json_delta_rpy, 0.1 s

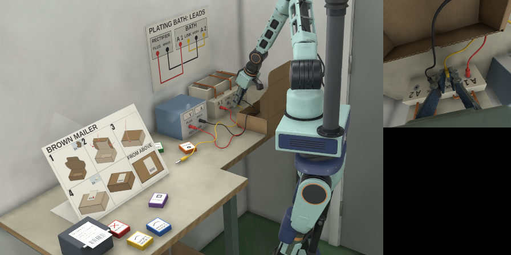R 414 -384 65, 44 -15 -89, 31 95 -1, 12. Base. Camera -263 1684 993, 37 -82 -43, -93 -37 -8

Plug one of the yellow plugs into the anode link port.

{"arm": {"position": {"x": 3.3, "y": -1.1, "z": 0.3}, "rotation": {"roll": 0.0, "pitch": -0.1, "yaw": 0.0}, "grip": 0.00}}
